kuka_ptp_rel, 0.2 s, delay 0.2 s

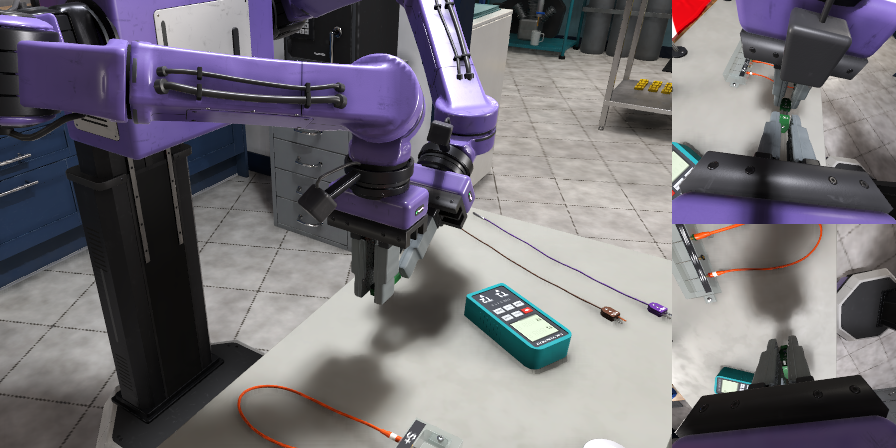R joints 103 41 73 90 69 98 107, 555 -196 896, 1 -2 -100, -100 0 -1, 15. L joints 115 -3 36 72 47 -42 88, 555 -144 901, 0 -81 -59, -100 1 0, 15. Torso joints 687. Camera 819 -672 1267, -49 73 -47, 83 56 0

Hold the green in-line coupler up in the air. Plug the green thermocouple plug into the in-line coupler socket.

R: PTP_REL {A1 0.11, A2 -0.93, A3 -0.14, A4 -0.12, A5 -0.36, A6 0.28, A7 0.69}
R: GRIP(0.1)
L: GRIP(0.0)
